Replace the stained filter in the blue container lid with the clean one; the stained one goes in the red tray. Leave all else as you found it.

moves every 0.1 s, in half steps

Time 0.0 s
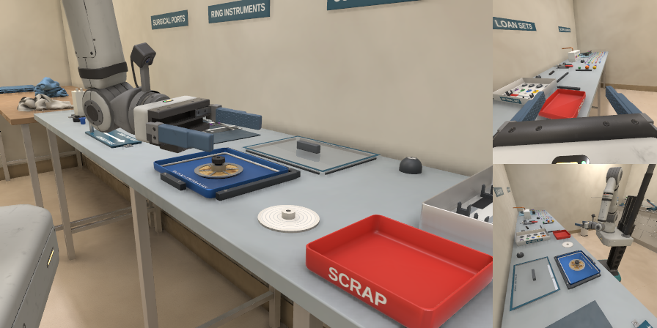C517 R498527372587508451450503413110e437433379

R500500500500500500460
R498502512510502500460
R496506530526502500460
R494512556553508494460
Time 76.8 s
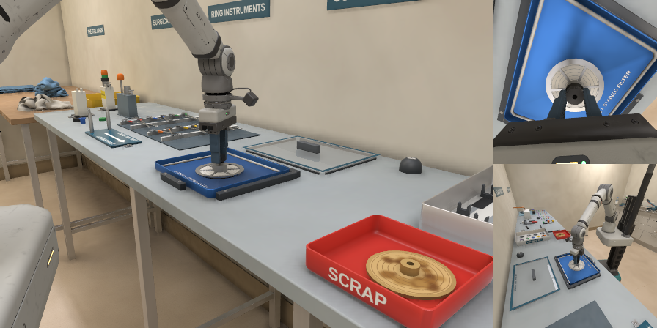C517 R484567473501600501454501411029e450458402

R500498500496614502500
R500498500496614502500
R500498500498614503500
R498498499498614503500
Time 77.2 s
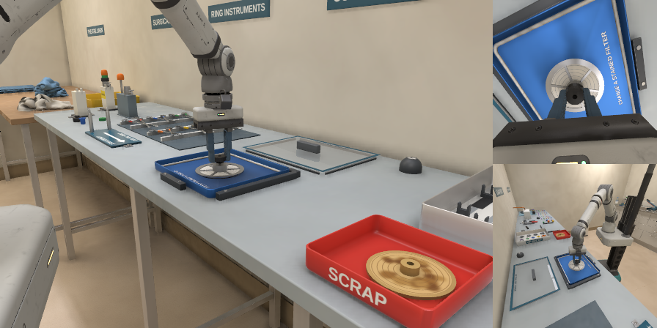C517 R485567473501600500404501473029e450458402

R498498499498614503500
R498498499498614503500
R498498499499614502500
R498498499499614502500
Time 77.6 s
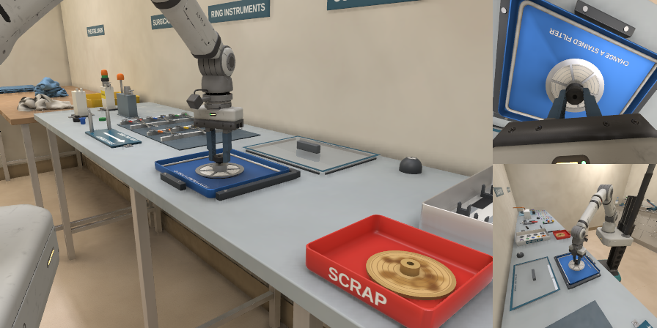C517 R485567473501600500415501552029e450459402

R498498499499614502500
R498498499499614502500
R498498499499614502500
R498498499499614502500
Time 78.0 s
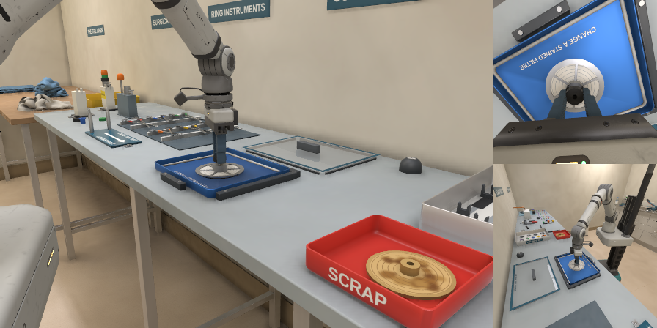C517 R485567473501600500480500598029e450458402

R498498499499614502500
R500498500499614502500
R500498500498614503500
R500498500498614503500
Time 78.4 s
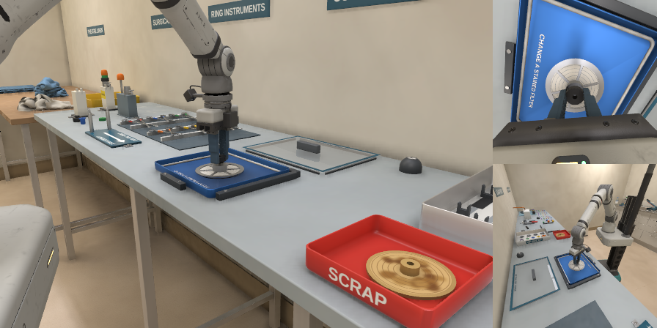C517 R485567473501600501558499581029e450458402

R498498499498614503500
R498498499498614503500
R498498499498606503510
R498498499498568503508
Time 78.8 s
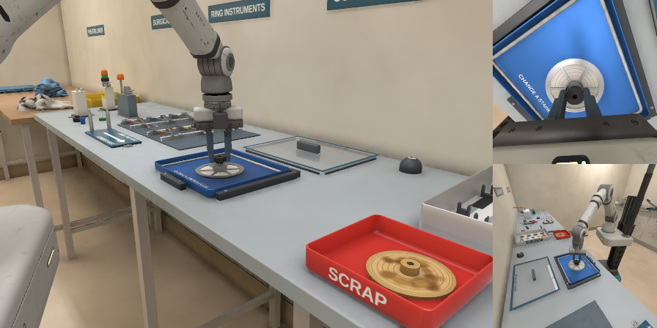C517 R485567473501600501599499515029e450458402

hold
R500498500500504503500
hold
hold
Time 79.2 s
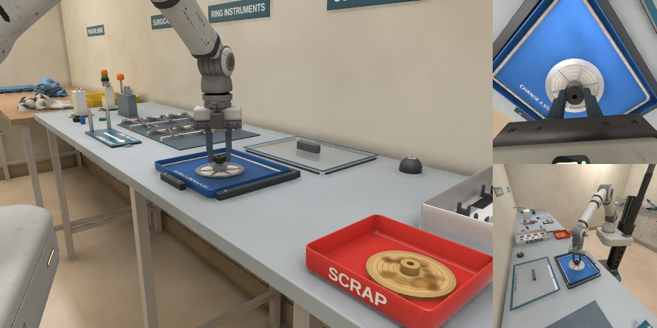C517 R485567473501600500600499503036e450458402

R498500499
R498500499499500502500
R498500499499492502500
R500500500500454500500
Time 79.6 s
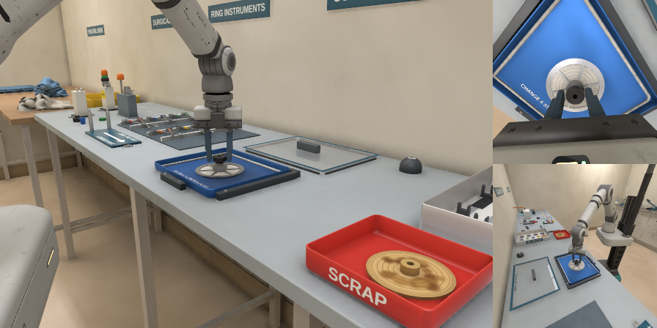C517 R484567473500600500600500505037e450459402

R500498500503414500500
R500498500503392500500
R500498500500386500500
R500500500500386500500
